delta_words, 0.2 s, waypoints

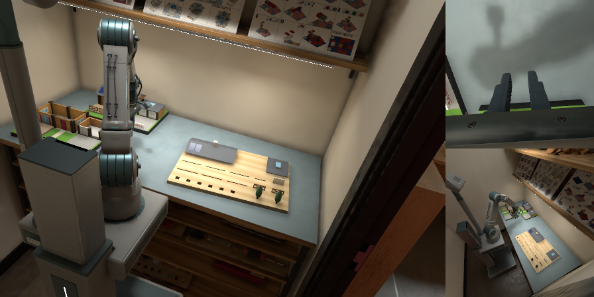R -307 734 1173, -1 100 1, -26 0 -96, 21. Base. Camera 854, 8 55 83, 99 -15 0

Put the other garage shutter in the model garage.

R right 53 near 10 tipaway 0 B500500500
